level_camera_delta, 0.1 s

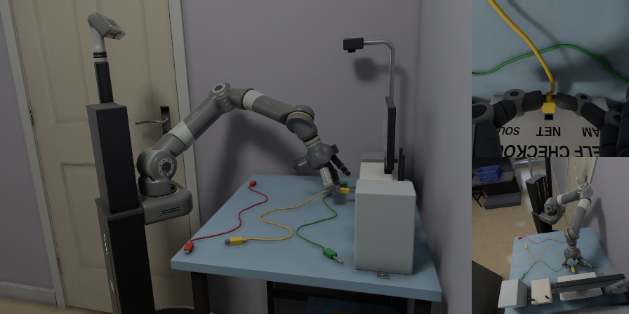R 326 460 1297, 43 89 -14, 34 -2 94, 13, tips 0 -21 158, 30 114 166, 0 16 160, -30 126 156. Camera 505, -1 24 97, 100 6 0

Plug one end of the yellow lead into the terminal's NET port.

R505499498500500500487t500515491i500502499m500476485r500501499
